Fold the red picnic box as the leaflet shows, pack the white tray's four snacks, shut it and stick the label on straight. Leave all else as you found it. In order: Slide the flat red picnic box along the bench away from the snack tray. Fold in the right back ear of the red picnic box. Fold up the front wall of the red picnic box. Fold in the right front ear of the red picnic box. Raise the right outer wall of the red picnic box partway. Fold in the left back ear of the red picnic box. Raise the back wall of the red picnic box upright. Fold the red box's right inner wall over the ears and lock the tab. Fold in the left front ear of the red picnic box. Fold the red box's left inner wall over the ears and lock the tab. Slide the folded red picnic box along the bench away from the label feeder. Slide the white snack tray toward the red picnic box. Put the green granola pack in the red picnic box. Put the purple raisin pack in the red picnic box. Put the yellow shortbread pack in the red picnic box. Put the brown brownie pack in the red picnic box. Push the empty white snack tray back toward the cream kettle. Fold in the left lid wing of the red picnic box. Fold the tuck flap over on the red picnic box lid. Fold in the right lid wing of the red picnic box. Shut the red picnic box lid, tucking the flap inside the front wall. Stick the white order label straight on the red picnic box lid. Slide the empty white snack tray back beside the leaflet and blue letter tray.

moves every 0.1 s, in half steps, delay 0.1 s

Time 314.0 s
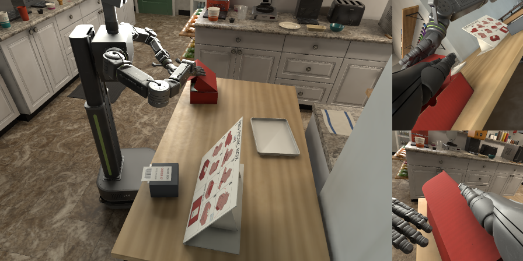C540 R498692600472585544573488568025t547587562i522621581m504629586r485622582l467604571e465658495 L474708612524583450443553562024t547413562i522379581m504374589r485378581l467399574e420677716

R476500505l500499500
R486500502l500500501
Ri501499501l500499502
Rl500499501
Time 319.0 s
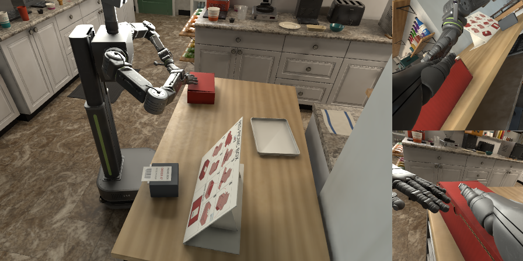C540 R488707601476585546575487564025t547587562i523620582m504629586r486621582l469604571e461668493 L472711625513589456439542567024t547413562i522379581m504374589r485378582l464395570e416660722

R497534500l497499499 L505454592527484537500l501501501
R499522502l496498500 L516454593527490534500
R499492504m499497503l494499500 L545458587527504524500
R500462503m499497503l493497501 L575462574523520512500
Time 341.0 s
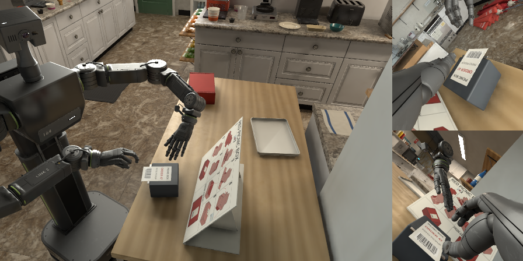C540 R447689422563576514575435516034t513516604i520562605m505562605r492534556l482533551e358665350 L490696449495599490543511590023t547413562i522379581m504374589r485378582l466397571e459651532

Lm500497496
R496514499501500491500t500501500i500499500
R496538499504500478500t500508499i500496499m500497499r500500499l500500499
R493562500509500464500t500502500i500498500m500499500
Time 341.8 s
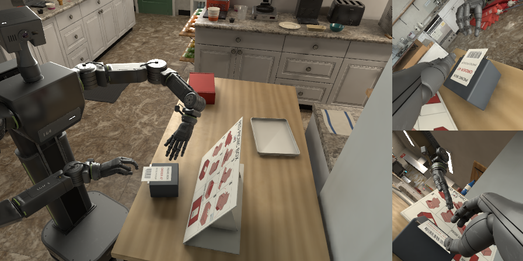C540 R447700422578560517558420513022t513524603i520557605m505559604r492534555l482533549e349685355 L490696449495599490543511590024t547413562i522379581m504374589r485378582l466397571e459651532

R531538512m500502501
R541516512501500491500
R545502513t500498500 Lm500501500
R537498510 Lm500497496
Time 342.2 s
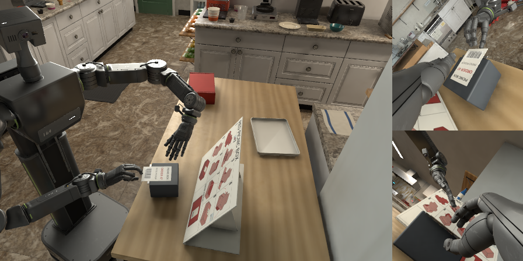C540 R452708423586548519546412510027t512520604i520559605m505560605r492534555l482533550e348696362 L490696449495599490543511590024t547413562i522379581m504374589r485378582l466397571e459651532

R523498506
hold
R500498500 Lm500497496
Lm500501500
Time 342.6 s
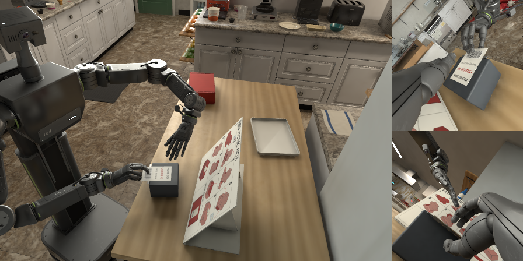C540 R457708424586547519546412510028t512519604i520559605m505560605r492534555l482533550e352697364 L490696449495599490543511590024t547413562i522379581m504374589r485378582l466397571e459651532

Lm500498497
Rt500503500i500498500m500497500 Lm500497496
Rt500505500i500496500m500495500
Rm500495500
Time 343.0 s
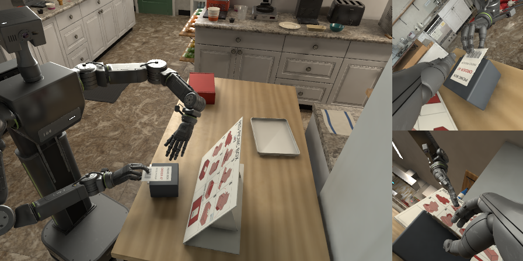C540 R457708424586547519546412510025t512520604i520558605m505558605r492534555l482533550e352697364 L490696449495599490543511590023t547413562i522379581m504374590r485378582l466397571e459651532

Rt500504500i500496500m500495500 Lm500497496
Rt500503500i500496500m500495500
Rt500503500i500496500m500495500
Rt500504500i500496500m500495500
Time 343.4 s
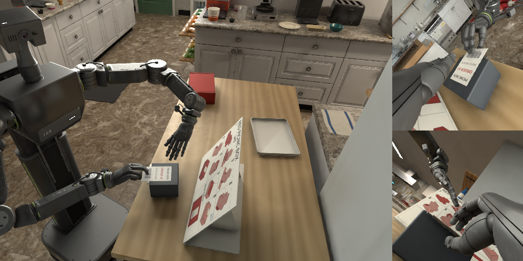C540 R457708424586547519546412510015t512525604i520553605m505552605r492534555l482533550e352697364 L490696449495599490543511590023t547413562i522379581m504374589r485378582l466397571e459651532

Rt500504500i500496500m500495500
Rt500504500i500496500m500495500
Rt500504500i500496500m500494500
Rt500504500i500495500m500500499
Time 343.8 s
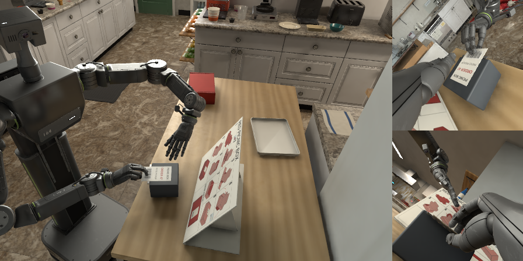C540 R457708424586547519546412510006t513529604i520549605m505547606r492534555l482533550e352697364 L490696449495599490543511590024t547413562i522379581m504374589r485378582l466397571e459651532

Rt500504500i500495500
Rt500504500
Rt500502499i499498499m500497499
Rt501509496i498494497m499494498r500500499l500500499
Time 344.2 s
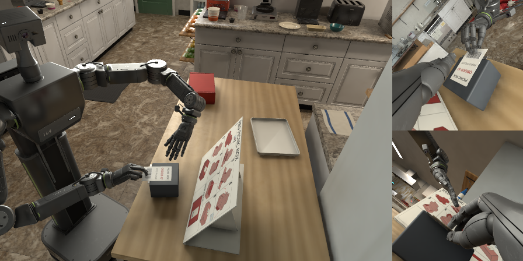C540 R457708424586547519546412510002t513532605i520546606m506547605r492534555l482533550e352697364 L490696449495599490543511590024t547413562i522379581m504374589r485378582l466397571e459651532

Rt502515494i498491496m499492497r500500497l501500498 Lm500501500
Rt502517493i498490496m499491496 Lm500497496
Rl501500498
Rr500500498l501500498
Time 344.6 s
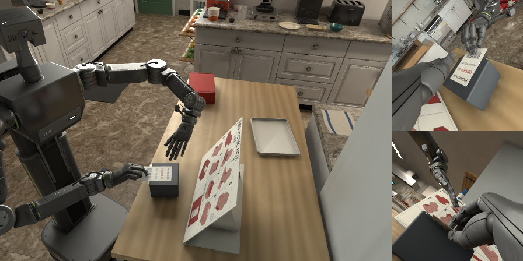C540 R457707424586547519546412510000t512535604i520545605m505546605r492534553l482533548e352697364 L490696449495599489543511590023t547413562i522379581m504375591r485378582l466397571e459651532

Rt502514494r500500498 Lm500497496
Rr500500498l500500498 Lm500501500
Rr500500498l500500498 Lm500498497
R498500499 Lm500497496
R497490500r500500498l500500498
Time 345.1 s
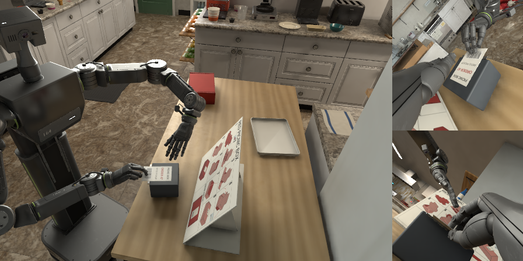C540 R457707424586547519546412510000t512535603i520545605m505546605r492533550l483533546e352697364 L490696449495599490543511590023t547413562i522379581m504376591r485378582l466397571e459651532

R496478499
R494466498 Lm500497496
R490458497
R482450497i498491496r499501499l500501499
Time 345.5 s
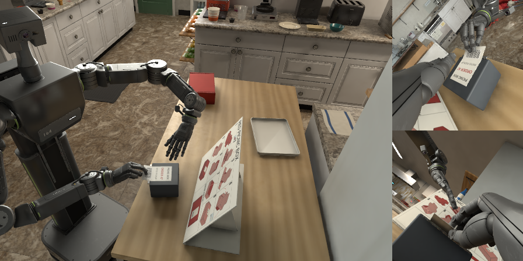C540 R457705424586547519546412510000t513535603i520545605m505544604r492533549l482533544e353696364 L490696449495599490543511590023t547413562i522379581m504374589r485378582l466397571e459651532

R480446498e501470478
R481444496500500497500e501468478
R481442496
R476436495502500494500r500501499l500501500
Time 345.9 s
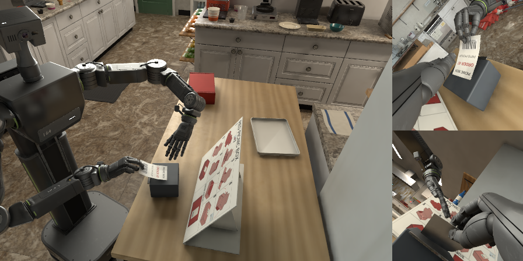C540 R454696424586547519546412510000t513536603i520544605m505544605r491534548l482534543e353691360 L490696449496599490543511590024t547413562i522379581m504374589r485378582l466397571e459651532

R473430493501500491500
R473426483503504490500
R480424466503508490500e485466477
R493428435504520491500e484462474
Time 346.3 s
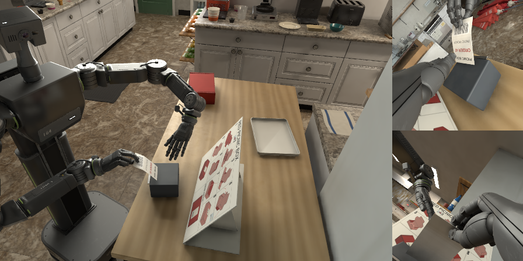C540 R451685422588544519543410509000t513536603i520544605m505544605r491535547l482535543e351687357 L490696449495599490543511590024t547413562i522379581m504374589r485378582l466397571e459651532

R504438416504528495500 Lm500501500
R506458430504524498500 Lm500497496
R504476461
hold
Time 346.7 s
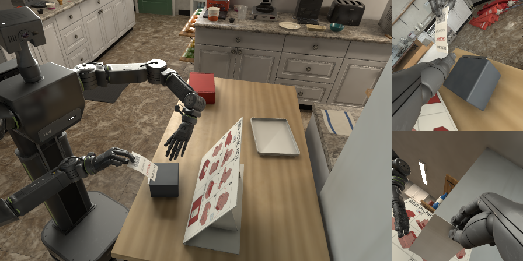C540 R451674410591540508540409502000t513536603i520544605m505544605r491535547l482535543e348680352 L490696449495599490543511590023t547413562i522379581m504375590r485378582l466397571e459651532

Lm500497496
hold
Rt501512495m500492496r500501500 Lm500501500
Lm500497497 B500501501
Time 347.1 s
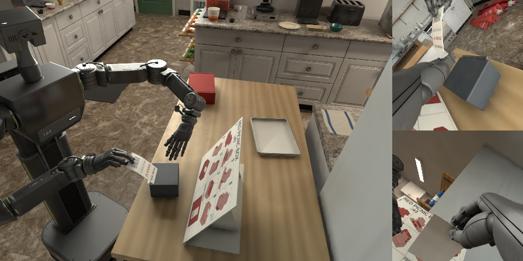C540 R451674409591540507540408501000t513536603i520544605m505544605r491535547l482535543e348680352 L490696449495599490543511590024t547413562i522379581m504374589r485378582l466397571e459651532

B499506503
B498512505
R499498504 Lm500500499 B497519508
Lm500500499 B496525511
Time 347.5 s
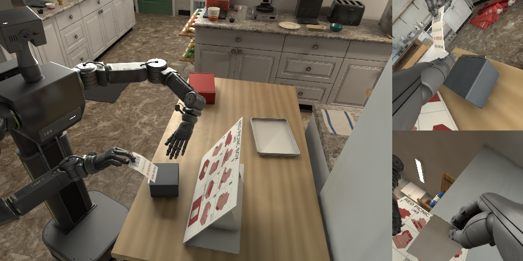C540 R452674411591540508540408501000t513536603i520544605m507544605r492536547l482535543e350680355 L491696452496599490542511590025t547413562i522379581m504372587r485378582l466397571e460651535

Lm500500499 B495532514
Lm500501500 B494537517
Lm500497496 B492543519
B491548521
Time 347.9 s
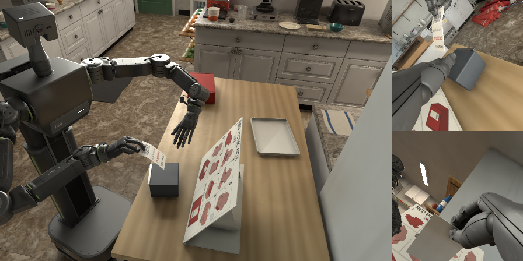C540 R461674431591540512540408503000t513536603i520544605m507544605r492536547l482535543e362680372 L497696473496599489538511592023t547413562i522379581m504376591r485378582l466397571e462651558

B491552523
B490556526
B489560528
B488564529
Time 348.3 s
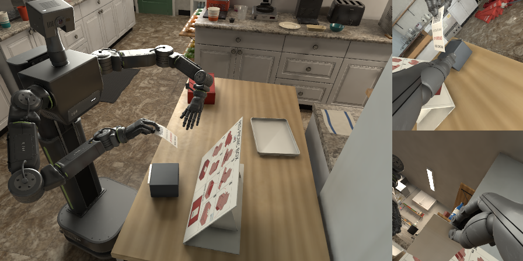C540 R471674461590540518540408506000t513536603i520544605m507544605r492536547l482535543e378680396 L504696506497599489531511594024t547413562i522379581m504374589r485378582l466397571e464651589

B488567530
B487569531
B487570531
Lm500501500 B487571532
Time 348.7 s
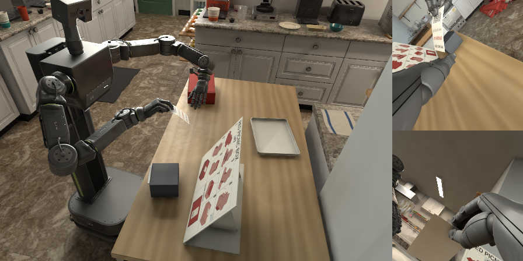C540 R481674501588540526539408510000t513536603i520544605m507544605r492536547l482535543e394680427 L510696548498599489523511597024t547413562i522379581m504374589r485378582l466397571e462651628

Lm500497496 B487571532
Rm498492495 B487571532
B487571532
Lm500497496 B487569531
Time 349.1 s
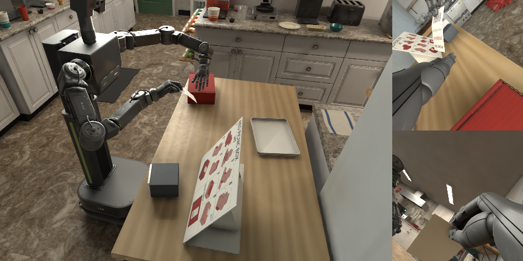C540 R488674543585540534538408513000t513536603i520544605m506544604r492536547l482535543e408680462 L513696593499599489513511598024t547413562i522379581m504374589r485378582l466397571e457651668

B487567530
Lm500501500 B488564529
Lm500497497 B489561528
B490558526
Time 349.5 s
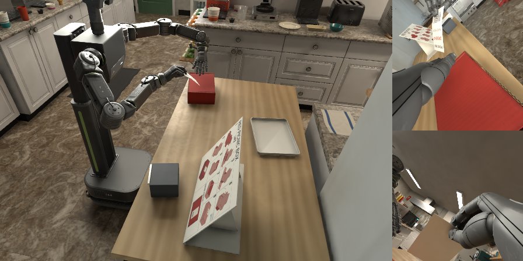C540 R490674583581540542537408517000t513536603i520544605m506544604r492536547l482535543e418680494 L511696635500599488505512599023t547413562i522379581m504375591r485378582l466397571e449651703

B490554524
Lm500500499 B491549522
Lm500500499 B492544520
Lm500500499 B494538517
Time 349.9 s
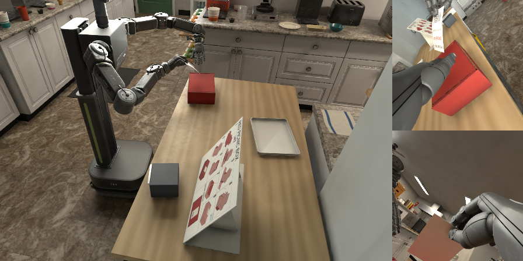C540 R490674614578540547535409519000t513536603i520544605m506544604r492536547l482535543e424680519 L506696668501599488498512599024t547413562i522379581m504373589r485378582l466397571e441651730

Lm500501500 B495532514
Lm500497496 B496527512
B496521509
B498514506
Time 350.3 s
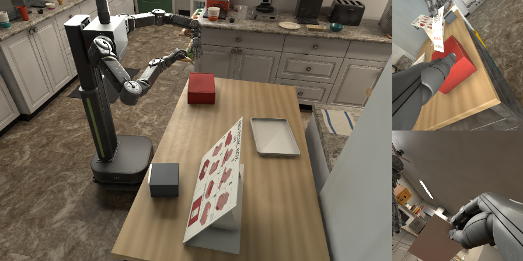C540 R489674631577540550535409520000t513536603i520544605m506544604r492536547l482535543e426680531 L504696685501599489494512599023t547413562i522379581m504376591r485378582l466397571e437651742

B499507503
hold
hold
hold
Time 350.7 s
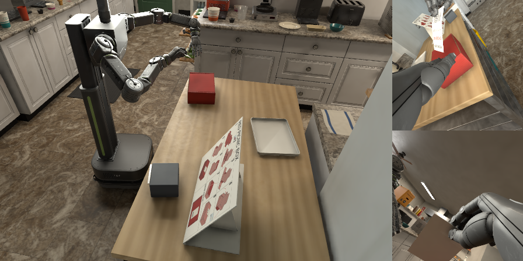C540 R489674636576540551535408521000t513536603i520544605m506544604r492536547l482535543e427680535 L502696690501599489493512599024t547413562i522379581m504374589r485378582l466397571e435651747

hold
hold
R522490474502512501500 L517498460500496500500
R544482446503526500500 L534498419500490500500m500501500
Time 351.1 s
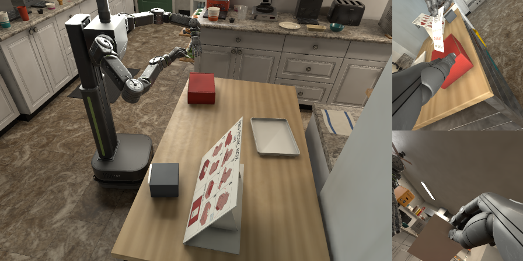C540 R489674636576540551535408521000t513536603i520544605m506544604r492536547l482535543e427680535 L502696690501599489493511599024t547413562i522379581m504374589r485378582l466397571e436651746

R564474423504536501500 L550500383500488500500m500497496
R570478417504540501500 L554500374500486500500e565496414
R564504423504540501500 L554500374500486500500e561496406
R555538431504538501500 L551498382501486498500m500497496e555494404
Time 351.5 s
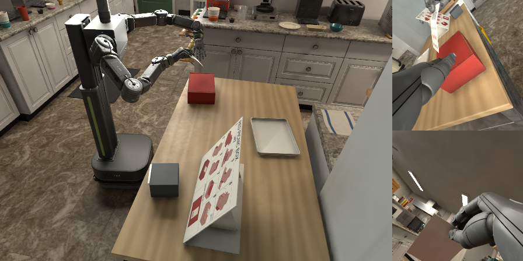C540 R500670623584540536538408512000t513536603i520544605m506544604r492536547l482535543e426679534 L511696672501599489486511598024t547413562i522379581m504374589r485378582l466397571e446651733

R547568438504536501500e493530513 L535498417500490497500e537498428
R541578443503534502500e494534515 L517498453m500501500
R527558460502524501500t501511496m499491495e498524513 Lm500497497
R511530481500514500500
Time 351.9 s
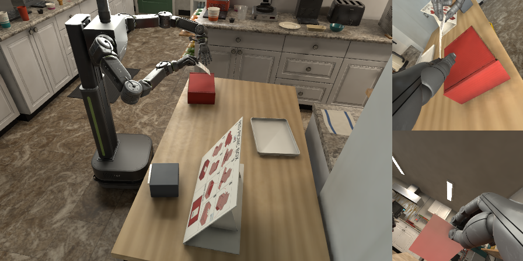C540 R508679613589540522540408502000t513536603i520544605m506544604r492536547l482535543e425682535 L517696659502599489481511598023t547413562i522379581m504374590r485378582l466397571e450650725

hold
Lm500500499
Lm500500499
Lm500500499
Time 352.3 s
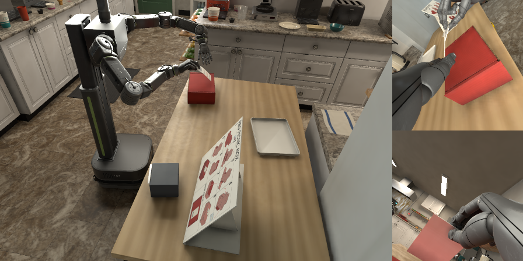C540 R509683611590540516540408500000t513535604i520543605m507543604r492536547l482535543e425684536 L517696659503599489481511598024t547413562i522379581m504372587r485378582l466397571e450650725

R497506500500502500500t501513495i498493497m497492495 Lm500501500
R496518499498504499500 Lm500497496
R495530496
R495532496497504500500
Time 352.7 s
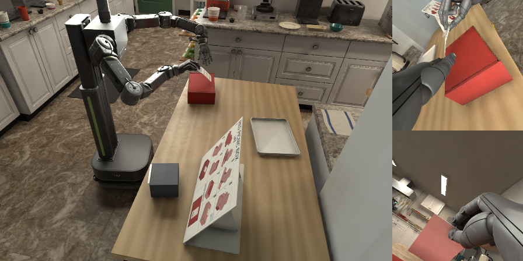C540 R509684611590540515540409500000t512535603i519544605m505543604r492536547l482535543e425685537 L517696659503599489481511598023t547413562i522379581m504376591r485378582l466397571e450650725

R492530497
R486528499
R482528501
R479528502
